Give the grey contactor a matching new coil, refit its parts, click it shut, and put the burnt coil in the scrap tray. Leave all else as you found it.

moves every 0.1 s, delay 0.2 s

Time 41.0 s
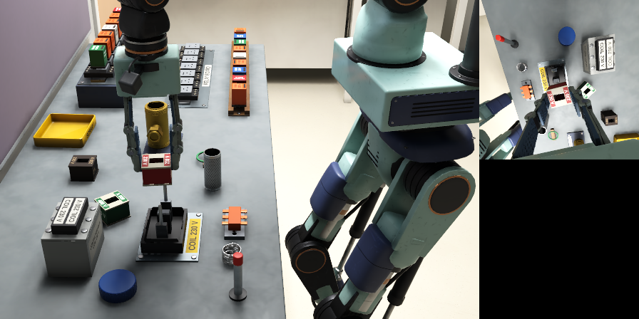C531 R464627465500600500400500494047e513501512

R501520499499502500500
R500512500
hold
R500501500
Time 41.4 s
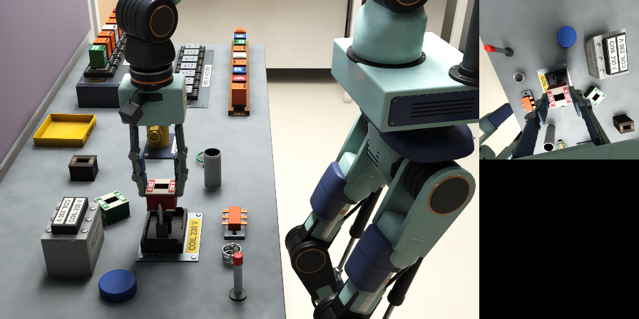C531 R465638462500600500400500501047e509506506

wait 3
R500500500
R500502500501501500500
R500504500
R500505499
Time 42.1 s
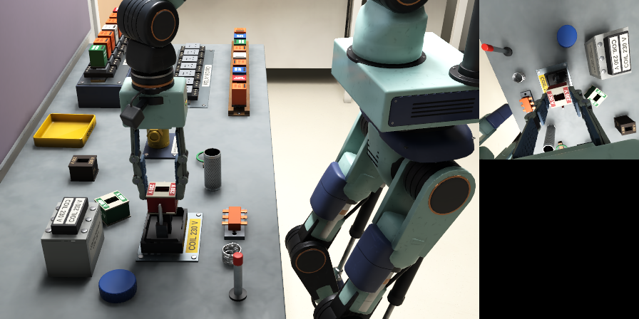C531 R465638462500600500400500501047e509506506

R500505500
R500505501
R500505501
R500505500
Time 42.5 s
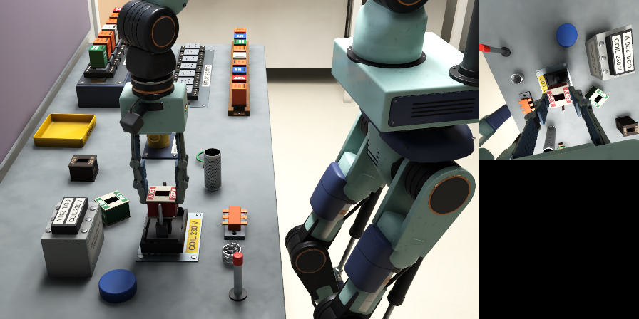C531 R465640462500600500400500502047e508507505

R500505500
R500505500
R500505500
R500505500
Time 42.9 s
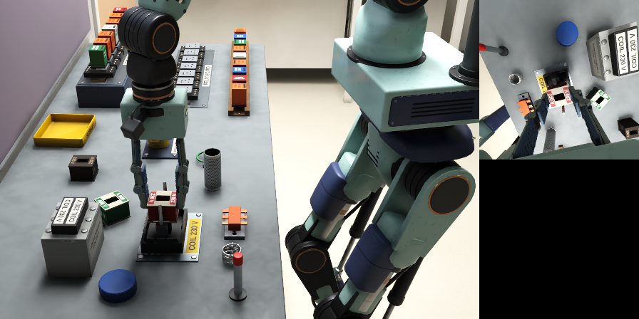C531 R465643462500600500400500502047e507508504

R500505500
R500505500
R500505500
R500505500
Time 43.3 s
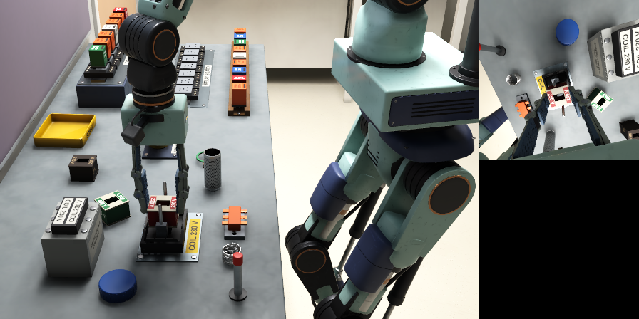C531 R465646462500600500400500502047e506510503

R500505500
R500505500
R501505500
R501505500
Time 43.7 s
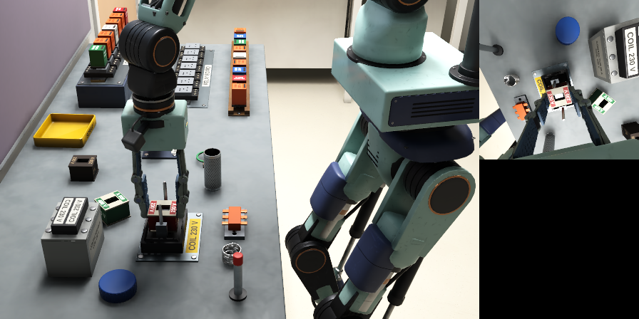C531 R465648462500600500400500502047e505511503

R500505500
R499505500
R500503500
R500501500
